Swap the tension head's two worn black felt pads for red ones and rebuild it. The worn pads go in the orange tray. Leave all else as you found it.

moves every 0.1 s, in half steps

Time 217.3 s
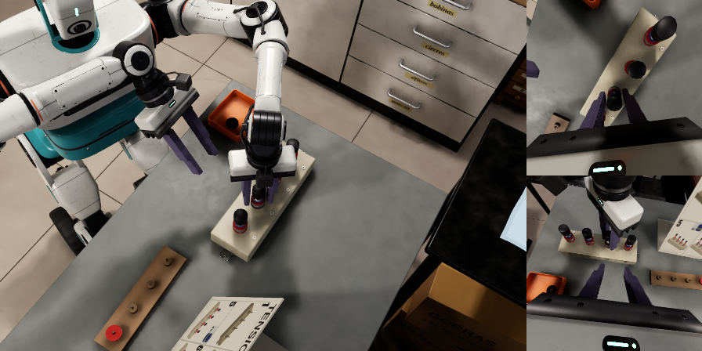C559 R484749402548582469446500416046e390694379 L513769392500600500600500503040e513712466

L500504500500614500500
L500502500500612500500
L500502500500612500500e504508501
L500500500500612500500
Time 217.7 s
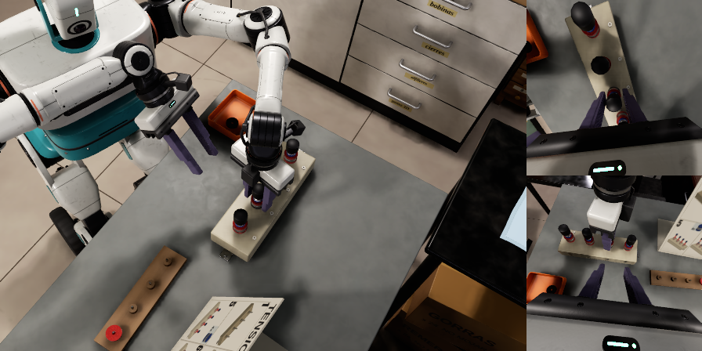C559 R484749402548582469446500416046e391694379 L513770392500600500566500425040e515715466

L500498500500604500500
L500500500500564500500
L500502500500522500500
L500500500
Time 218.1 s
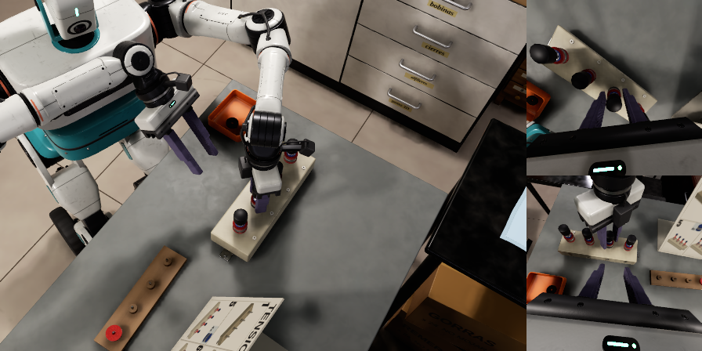C559 R484749402548582469446500416046e391694379 L513770392500600500522500402040e515716466

hold
L500500500500500500460
hold
hold
hold
